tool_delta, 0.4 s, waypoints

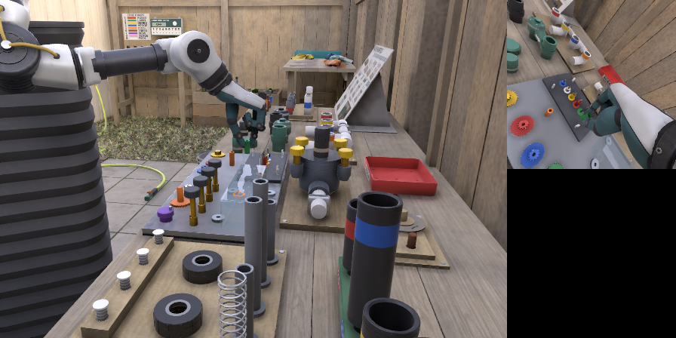R -12 232 855, 6 100 2, 94 -6 34, 1, tips 15 34 125, 16 56 126, 7 44 68, -10 41 61, -22 40 55. Base. Camera 326, 0 33 94, 100 0 0

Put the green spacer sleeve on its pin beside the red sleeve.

R498535494500500500499t501505499i501495499m500500500r500500500l500500500 B500500500
